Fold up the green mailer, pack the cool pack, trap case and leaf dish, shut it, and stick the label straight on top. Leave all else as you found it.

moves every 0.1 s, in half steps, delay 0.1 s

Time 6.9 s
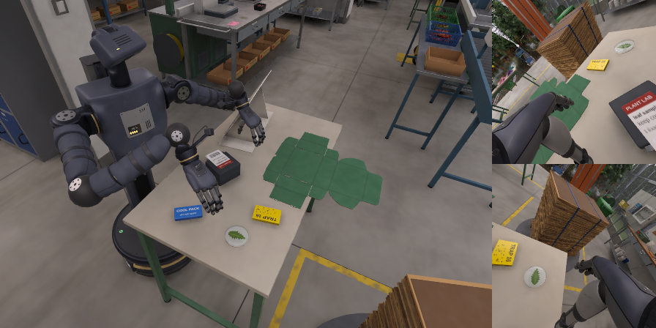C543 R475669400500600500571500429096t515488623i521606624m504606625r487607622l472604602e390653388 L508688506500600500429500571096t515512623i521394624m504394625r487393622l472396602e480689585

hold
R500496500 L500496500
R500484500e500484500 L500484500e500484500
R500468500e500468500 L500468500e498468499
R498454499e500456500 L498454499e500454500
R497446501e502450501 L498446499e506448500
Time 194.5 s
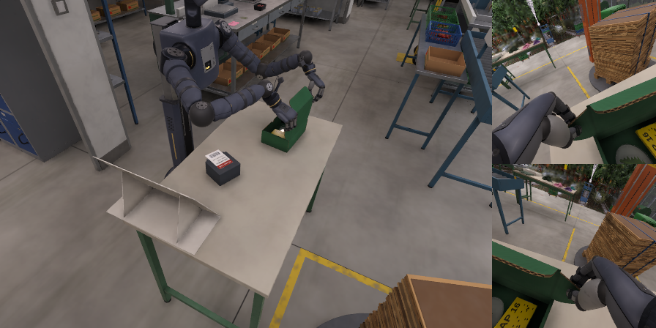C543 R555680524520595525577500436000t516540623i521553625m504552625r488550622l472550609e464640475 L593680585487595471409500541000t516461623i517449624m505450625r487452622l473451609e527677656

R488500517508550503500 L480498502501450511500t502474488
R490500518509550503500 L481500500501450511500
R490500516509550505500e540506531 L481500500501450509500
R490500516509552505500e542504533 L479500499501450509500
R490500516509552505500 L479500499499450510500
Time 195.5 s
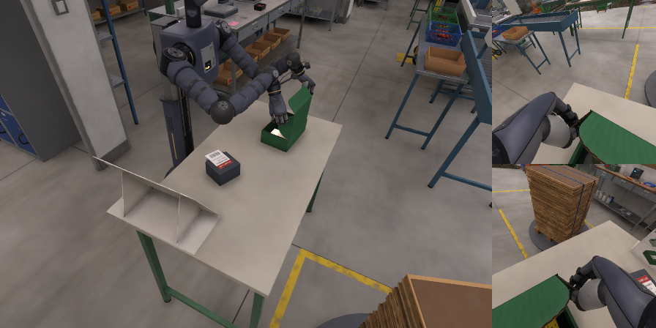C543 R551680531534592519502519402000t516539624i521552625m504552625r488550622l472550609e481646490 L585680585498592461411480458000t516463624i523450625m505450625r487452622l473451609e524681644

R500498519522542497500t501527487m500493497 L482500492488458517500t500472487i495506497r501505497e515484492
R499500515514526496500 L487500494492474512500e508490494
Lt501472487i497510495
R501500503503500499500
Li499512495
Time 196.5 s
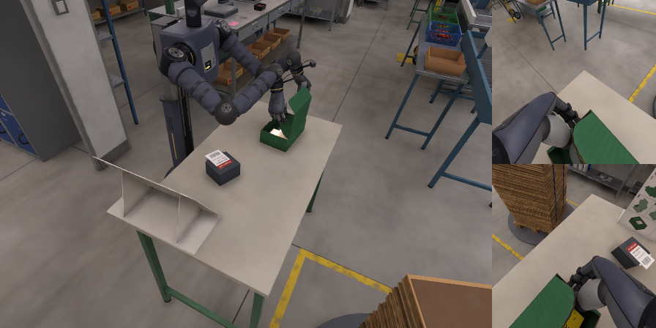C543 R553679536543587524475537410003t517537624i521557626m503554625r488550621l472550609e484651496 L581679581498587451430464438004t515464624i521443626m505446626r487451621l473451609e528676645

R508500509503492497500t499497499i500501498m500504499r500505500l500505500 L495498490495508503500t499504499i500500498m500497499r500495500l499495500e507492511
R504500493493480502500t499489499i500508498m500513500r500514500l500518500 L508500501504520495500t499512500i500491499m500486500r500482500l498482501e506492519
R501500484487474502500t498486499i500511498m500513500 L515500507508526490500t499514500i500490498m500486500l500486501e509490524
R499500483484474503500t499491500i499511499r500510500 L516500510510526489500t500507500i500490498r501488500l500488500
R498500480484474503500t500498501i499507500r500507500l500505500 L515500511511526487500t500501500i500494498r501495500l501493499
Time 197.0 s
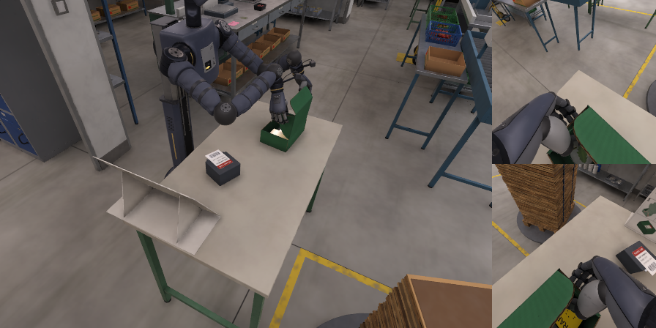C543 R553679536540588526486534407029t515524624i522569624m503567625r488564621l473568609e483650495 L581679581494588452423466447031t514478624i521431625m504433625r487433621l472434610e531673648

R498498480484474503500i499501501m501501500 L515500511511526487500t500497500i500499500
R496500480484474503500i500497501 L515500511510524489500i500502502r500499500
R496500482484476503500t500501500l500501500 L513500511508522488500
R498500489491486501500 L508500507504514493500i500502501
L503500503
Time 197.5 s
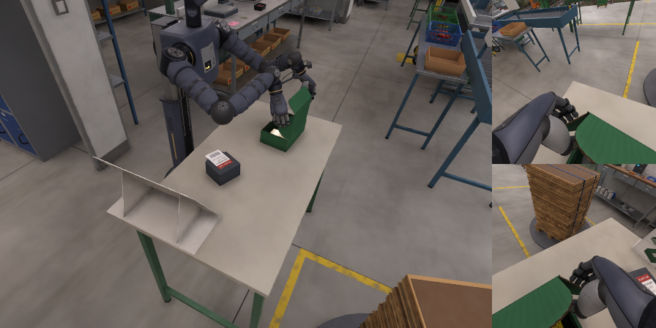C543 R552679531532592521507520402030t515524625i521570625m504569625r488570621l473572609e481647490 L585679584495592462410479463030t515475624i521430626m504431625r488430621l473429609e532671655

hold
R500500500500500500500 L500500500501500498500
hold
L500500500500500500500
R498494499499500502500t500497500i500503500m500503500r500503500l500503500e503486497 L499494502t500503501i500497500m500497501r500497500l500497500
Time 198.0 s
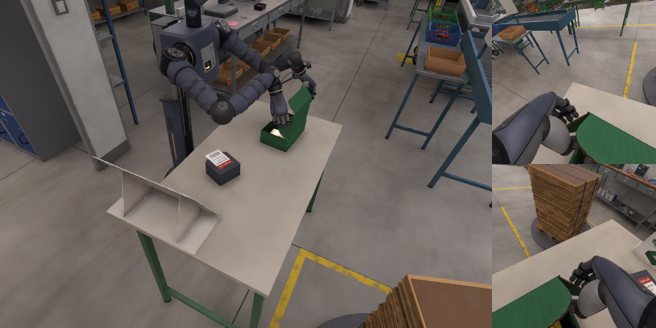C543 R552679531532592522508520402030t515524625i521570625m504569625r488570621l473572609e480646490 L585679584495592462409480463030t515475624i521430626m504431625r488430621l473429609e533671655

R489466496496496505500e504454487 L498466512504504499500
R482440492494490506500i500502500e501428477 L499440523509510499500
R482448483498476499500e477434461 L504448525503524497500t501501500
R488474479503460492500e452466450 L513474519492538497500
R496494473504452487500 L521496513485546499500
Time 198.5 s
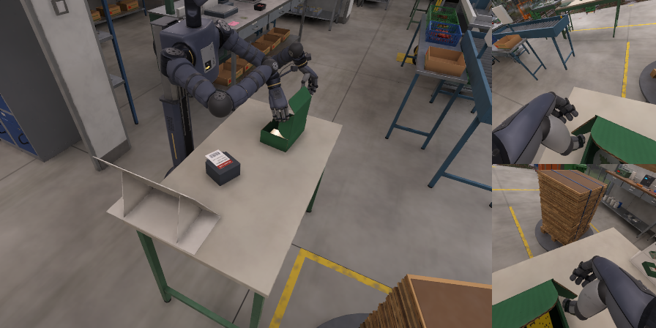C543 R549670529528593523520518404036t515521625i521572625m504572625r488573621l473575609e479635485 L586670588492593465405482475036t515478625i521427626m504428626r488427621l473426609e535666657

R501504473507448485500 L524506510483550501500
R503510473510448484500e424524457 L524510510481552500500
R503508473508448484500e422522461 L524508510481552500500
R503508473508448482500e425512466 L524508510482552498500
R503508473508448482500 L525508508482552498500
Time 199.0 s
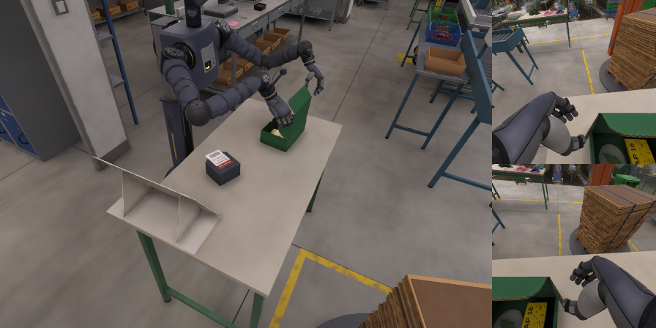C543 R549671522525587542564517425036t515521625i521572625m504572625r488573621l473575609e460637472 L592671591473587459405482524036t515479625i521427626m504428626r488427621l473426609e534666667

R505510472508448484500 L527508509482552498500
R505508472508448484500 L527508509482552498500
R505508474510448484500 L525508508481552500500
R505508474510448484500 L525508508481552500500
R506508475508450484500 L523508506482550498500
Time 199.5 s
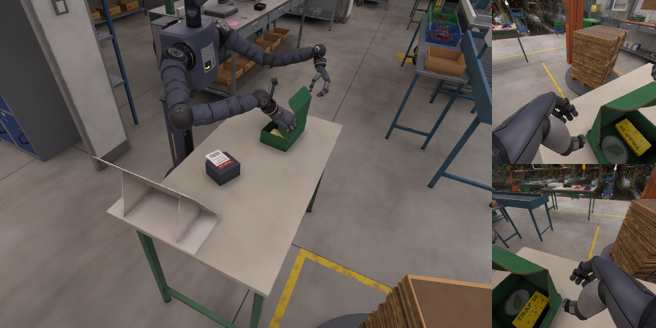C543 R550673516513580558593510466036t515521625i521572625m504572625r488573621l473575609e446639467 L598673593454580462427490568036t515479625i521427626m504428626r488427621l473426609e537662664

R507512479506452483500 L520512503482548496500
R513526500504464487500 L506528489488536498500
R516540520503480492500 L491542478494520500500
R511532523501490496500 L487534481498508499500
hold
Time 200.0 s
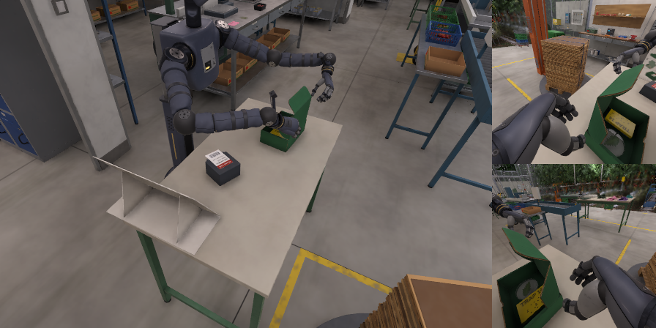C543 R553680516502577564600500497036t515521625i521572625m504572625r488573621l473575609e449646470 L599680590443576469453500588036t515479625i521427626m504428626r488427621l473426609e542654651

R499500502
hold
L500502500
hold
R504500512 L492500491
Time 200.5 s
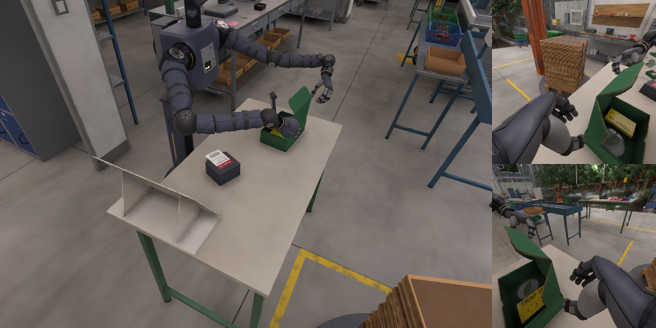C543 R553680516502577564600500497036t515521625i521572625m504572625r488573621l473575609e449646470 L599680590444577469452500588036t515479625i521427626m504428626r488427621l473426609e542654651

R513498532 L477498473
R520496547e528496510 L467498461
R520498547e528494510 L467498461
R516500546 L470498464
R511500544 L469500468
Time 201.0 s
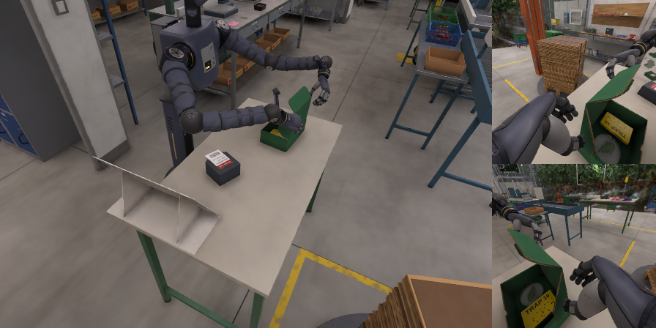C543 R557680525502577564600500497036t515521625i521572625m504572625r488573621l473575609e454646472 L592680583444577469452500588036t515479625i521427626m504428626r488427621l473426609e540659651

R505502542499500497500 L464502475499500497500
R493506540496500492500 L460508488494500492500
R476512538492500485500 L457512502490500486500
R463518534488502479500 L454518516487500481500
R459524528485502476500 L454524523485500476500
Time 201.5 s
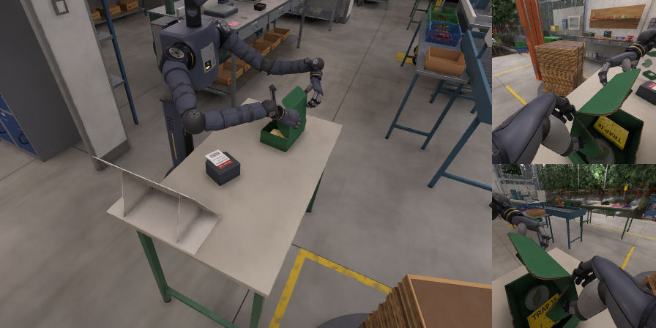C543 R555682536508579561600492498037t514520625i521572625m504572625r488573621l473575609e455647473 L582682579450579466453508588037t514480625i521427626m504428626r488427621l473426609e534669655

R462532525484500473500t501502499 L458532524484500473500
R467538523484498473500 L464538519484500473500
R473544518484500471500 L471546516482500473500t501498499
R476550515484500471500t501501500i500500501r500498500l500498500 L476548515482500473500
R479550512482500471500t501506500i500497500m500499500r500495500l500495500 L478550514482500473500i500502499
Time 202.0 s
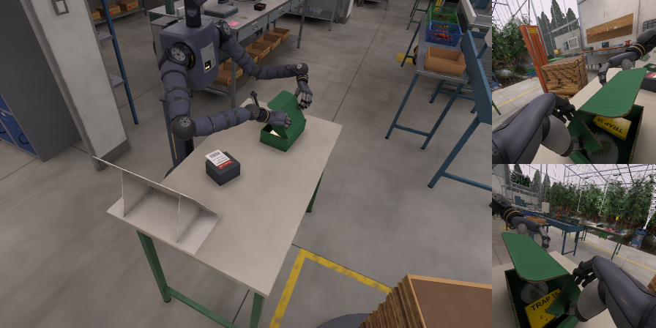C543 R547691541528583548595467500037t514521624i521574625m504572625r488573621l473575609e445654472 L574691584470583453458532585037t515480624i521426626m504428626r488427621l473426609e519683667

R486538510485500476500t501507500 L484540509487500477500t501498500
R494522504i500495499m500498500 L494524504494500487500
Rt501507499r500498500l500498500 Lt501499500i501500500m500501499r500501500l500501500
Rt502506499 Lt501494499i500502500m500503499r500505500l500505500
Rt502505499 Lt501492499i500503500
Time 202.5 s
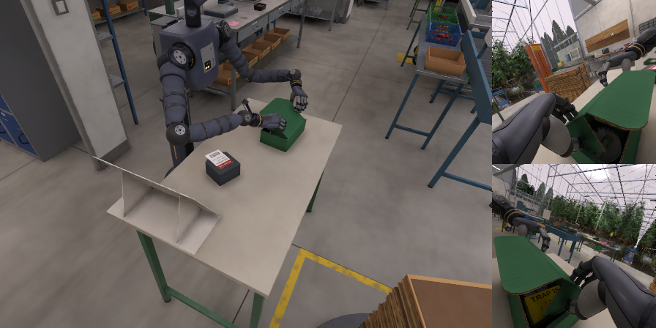C543 R544697543539582542589455504033t514523624i521572625m504571625r488567621l473569609e438665476 L571697586481582446463544581038t515480624i521427625m504428625r488428621l473426609e509689671

Rt502502500i500498500
Rt501501500 Lr500502500
Ri500499500 Li499504499m500504499l500501500
Rt501500500
Lt501496500i500503500m500503500r500501500l500501500
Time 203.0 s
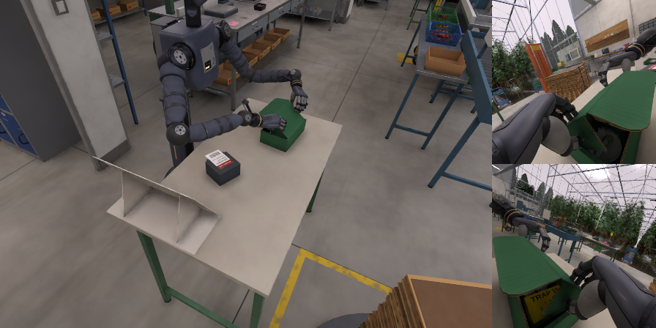C543 R544697543539582542589455504034t514523624i521572625m504571625r488567621l473569609e438665476 L572697586481582447463544582034t514477624i521428625m504429625r488433621l473431609e509689671

Lt501498500i500501500
Lm500502500
R502496494500502500500t501501500m499500500 Lt501499500
R501470477507506498500i499500500m499500500 Li500500501m500501500
R501442465511512498500t500499500i500501500m500501500r500501500l500501500e481474481 Lt501500500
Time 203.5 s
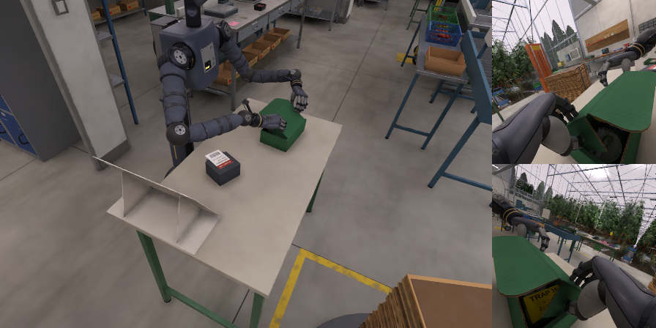C543 R545696542539582542590456503035t514521624i521572625m504570625r488567621l473569609e438665476 L572697586481582446463544581034t514478624i521428625m504429626r488434621l473431609e509689671

R499426477504518501500t500497500i500504500m501504500r500505500l500505500 L498502499
R498426499491522508500t500488500i500512500m501512500r500516500l500517500
R499434523482524511500i500510500m500511500r500514501l500515500 Li500500499
R500442538477524513500r500511500
R504454556476524515500r500504500
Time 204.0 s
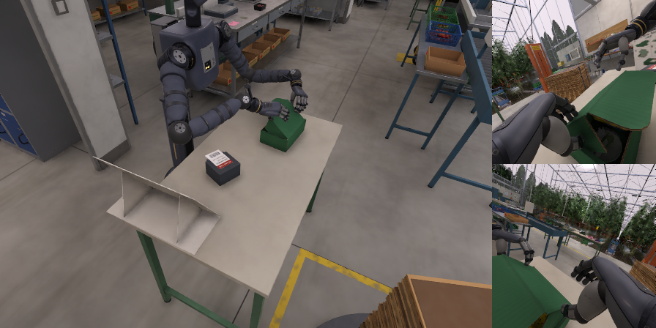C543 R544678540543585530590459488055t515512624i521582625m504582625r488581622l473584610e440662475 L571697586481582447463544582035t514478624i521427626m504429626r488434621l473431609e509689671

R510466571478524514500m500501500l500501500e625510561 Li500501500
R515480587481522513500
R519490599483520513500
R520494604485520514500 Lt501500500
R520494604485520512500e608488619
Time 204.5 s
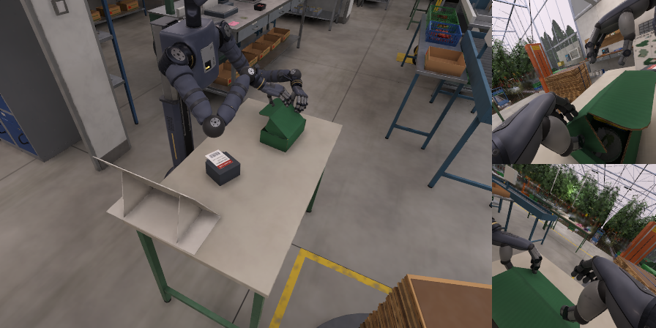C543 R548672561535593507591467476058t515510624i521583625m504583625r488584622l473586609e471665493 L572697586481582447463544582035t514478624i521427625m505429626r488434621l473431609e509689671

R520494604486520510500
R518500597486518510500
R513520574489512509500
R510534546492508506500e523490550
R504528518e511490516
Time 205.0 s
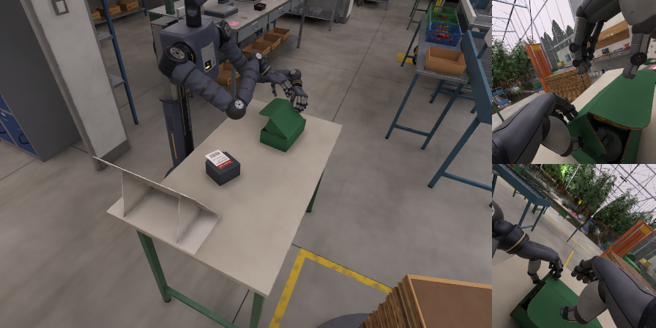C543 R552674584526596491590472466058t515510624i521583625m504583625r488584622l473586609e493662523 L572697586481582447463544582036t514478624i521427625m505428626r488434621l473431609e509689671

hold
R500500500
hold
R500504500
R498522499 Lt501500500i500501500m500501500
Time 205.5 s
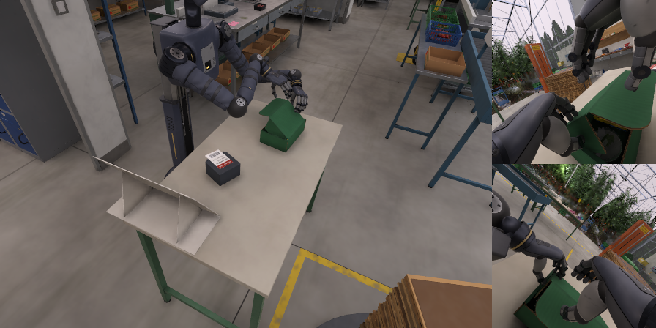C543 R553676585526596490589472465058t515510624i521583625m504583625r488584622l473586609e495661525 L572697586481582447463544582036t514479624i521427625m504429626r488434621l473431609e509689671

R498540499 Lt500501500i500499500m500499500r500499500l500499500
R501544496 Lt500503500i500497500m500497500r500497500l500497500
R504538495 L507500498501502503500t500504500i500496500m500496500r500496500l500496500
R503522497 L530494498507508511500t501505500i500495500m500494500r500494500l500494500
R501510498t500501500 L554490495516514516500t501511500i500491500m500489499r500486500l500485500
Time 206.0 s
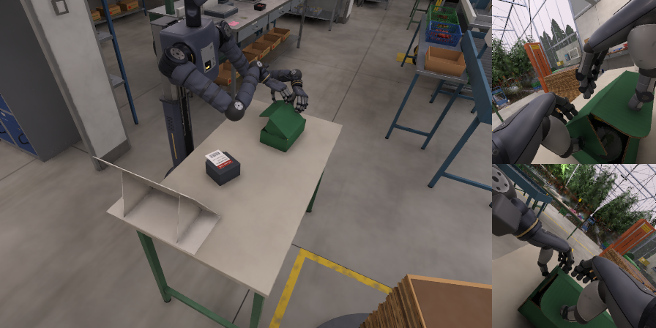C543 R553685585526596490590472465058t515510624i521583625m504583625r488584622l473586609e492665524 L572697586479583448463543583042t514482624i521424625m504425626r488430621l473428609e509689670

L564496492525516513500t501509500r500486500
L558508486530514506500t500506500
L545518479531512496500t500501500m500499500l500497500
L532530475531510489500
L518548477528508486500r500499500
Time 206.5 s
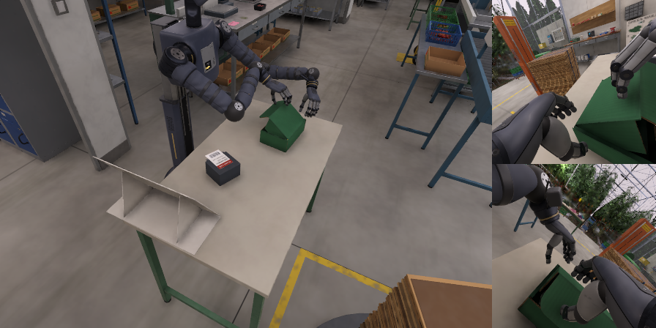C543 R553686585525596490590473465058t515510624i521583625m504583625r488584622l473586609e491666524 L586700583469591472473519594060t515491624i521416625m504415625r488416621l473413609e529675659

L506562481522504486500
L494560492512502489500
R503504499 L487546502504500493500
R510516495 L489524502
R518528489 L496506501
